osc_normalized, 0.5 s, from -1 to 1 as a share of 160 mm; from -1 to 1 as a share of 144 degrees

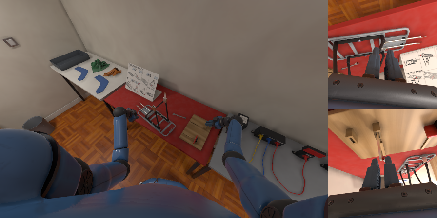R 631 -269 106, 27 58 -77, -91 42 0, 14. L 566 317 162, 48 -14 -86, 67 69 26, 15. Base. Camera 105 13 901, 61 10 -78, 17 -99 0

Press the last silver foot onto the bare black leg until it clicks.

[0.001, 0.002, -0.166, 0.001, 0.000, 0.000, 1.00, 0.000, 0.000, 0.000, 0.000, 0.000, 0.000, 0.67, 0.000, 0.000, 0.000]
